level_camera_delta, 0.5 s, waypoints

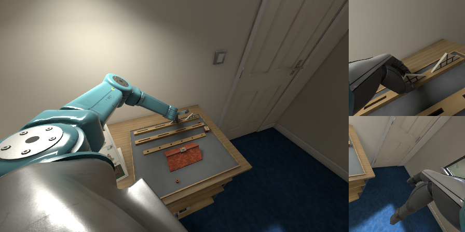R 407 310 59, 0 100 0, 68 0 73, 96, tips 15 -12 123, 21 106 124, 4 106 125. L 14 571 608, 30 94 15, 35 4 -94, 25, tips 15 -27 125, 21 -67 126, 5 -67 126. Base. Head 43 41. Camera 618, 0 66 75, 100 0 0

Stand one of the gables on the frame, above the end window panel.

R499499500 L500499500500500500487t501493500i500506500m499506500 B499500500 E499500
